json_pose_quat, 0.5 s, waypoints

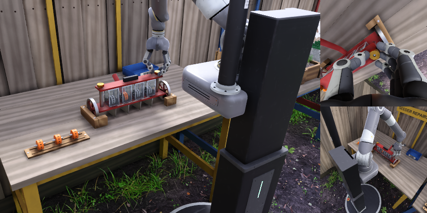R 554 24 181, -1 0 -100, -56 -83 0, 25, tips 0 -23 175, 30 16 176, 0 26 179, -30 16 176. Base. Camera -633 756 719, 74 -48 -47, -52 -85 4
{"arm": {"position": [0.554, 0.024, 0.181], "rotation": [0.001, 0.956, -0.294, -0.002], "gripper": 0.025, "thumb": [0.000, -0.023, 0.175], "index": [0.030, 0.016, 0.176], "middle": [0.000, 0.026, 0.179], "ring": [-0.030, 0.016, 0.176]}, "base": [0.000, 0.000, 0.000]}

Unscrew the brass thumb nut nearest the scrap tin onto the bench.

{"arm": {"rotation": [0.000, 0.970, 0.244, 0.003], "gripper": 0.010, "thumb": [0.000, -0.015, 0.172], "index": [0.030, 0.015, 0.176], "middle": [0.000, 0.013, 0.176], "ring": [-0.030, 0.015, 0.176]}}
